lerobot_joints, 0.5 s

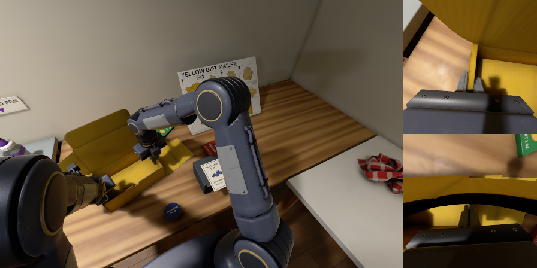R joints -23 46 0 87 -22 57 17, 496 -36 35, 1 0 -100, 33 -94 0, 3. L joints -60 41 -58 127 -7 4 37, 453 180 30, 50 15 -85, 30 -95 1, 11. Torso joints 420. Base. Camera 42 -34 634, 62 -29 -73, -43 -90 0
{"right_j1.pos": -22.9, "right_j2.pos": 45.7, "right_j3.pos": 0.2, "right_j4.pos": 86.7, "right_j5.pos": -22.1, "right_j6.pos": 57.2, "right_j7.pos": 17.2, "right_grip.pos": 2, "left_j1.pos": -60.2, "left_j2.pos": 40.7, "left_j3.pos": -58.0, "left_j4.pos": 127.0, "left_j5.pos": -7.2, "left_j6.pos": 3.8, "left_j7.pos": 36.9, "left_grip.pos": 10, "t1.pos": 420.2, "forward.pos": 0.0, "left.pos": 0.0, "turn_left.pos": 0.0}

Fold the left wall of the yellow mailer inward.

{"right_j1.pos": -22.7, "right_j2.pos": 45.6, "right_j3.pos": 0.4, "right_j4.pos": 86.8, "right_j5.pos": -22.0, "right_j6.pos": 57.4, "right_j7.pos": 16.7, "right_grip.pos": 0, "left_j1.pos": -58.6, "left_j2.pos": 44.0, "left_j3.pos": -56.7, "left_j4.pos": 126.9, "left_j5.pos": -5.9, "left_j6.pos": 2.1, "left_j7.pos": 38.3, "left_grip.pos": 7, "t1.pos": 418.8, "forward.pos": 0.1, "left.pos": 0.0, "turn_left.pos": 0.0}
